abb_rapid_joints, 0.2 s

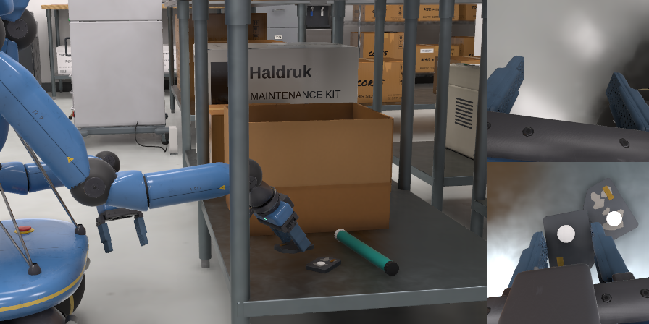R joints -7 28 67 14 -59 -22, 724 -86 285, 56 28 -78, 44 -90 0, 52. L joints 21 -22 115 28 -90 101, 332 198 204, 21 -42 -88, -87 -50 3, 94. Torso joints 106. Camera 385 -1610 800, 14 97 -21, 99 -14 -1
T_ROB_R: MoveAbsJ [-7.3,28.2,67.1,14.0,-58.9,-22.3], vmax, fine, tool0;
T_ROB_R: g_MoveTo 51.7;
T_ROB_L: MoveAbsJ [20.6,-21.9,115.4,28.0,-90.2,100.7], vmax, fine, tool0;
T_ROB_L: g_MoveTo 94.0;
Set_torso [105.6];

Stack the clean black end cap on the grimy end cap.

T_ROB_R: MoveAbsJ [-7.3,28.4,66.8,13.8,-58.7,-22.0], vmax, fine, tool0;
T_ROB_R: g_MoveTo 43.0;
